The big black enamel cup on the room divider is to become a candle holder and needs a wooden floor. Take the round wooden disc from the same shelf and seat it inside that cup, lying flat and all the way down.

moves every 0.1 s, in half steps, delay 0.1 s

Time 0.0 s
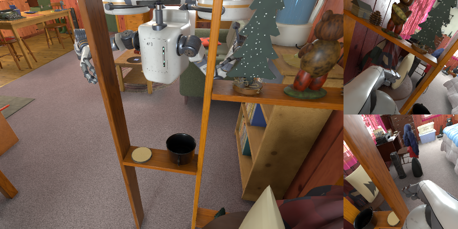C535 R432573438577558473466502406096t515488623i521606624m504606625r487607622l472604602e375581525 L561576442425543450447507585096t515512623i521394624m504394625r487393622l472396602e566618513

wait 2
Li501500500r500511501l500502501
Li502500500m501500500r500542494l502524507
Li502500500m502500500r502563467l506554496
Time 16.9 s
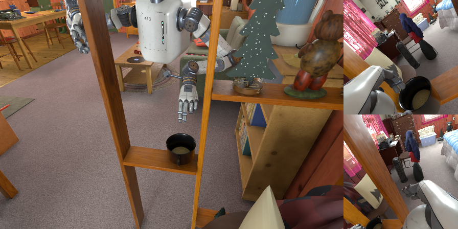C535 R432542437577558473466502406096t515488623i521606624m504606625r487607622l472604602e375551525 L513618412496594467511533594043t515482624i523424625m506425625r490460566l479461560e576582488

hold
hold
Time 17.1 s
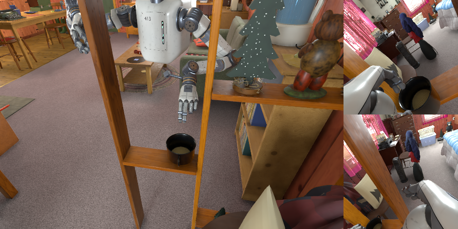C535 R432542437577558473466502406096t515488623i521606624m504606625r487607622l472604602e375551525 L513618412496595468511533594043t515482624i523424625m506425625r490460566l479461560e576582488

hold
hold
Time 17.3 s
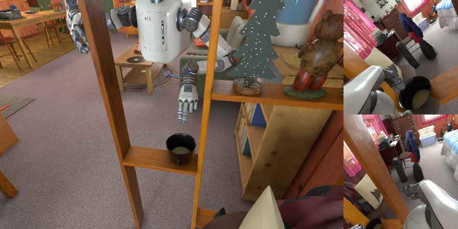C535 R432542437577558473466502406096t515488623i521606624m504606625r487607622l472604602e375551525 L513618412496595468511533594043t515482624i523424625m506425625r490460566l479461560e576582488

hold
hold
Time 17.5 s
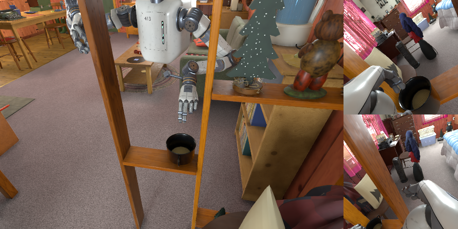C535 R432542437577558473466502406096t515488623i521606624m504606625r487607622l472604602e375551525 L513618412496595468511533594043t515482624i523424625m506425625r490460566l479461560e576582488

done
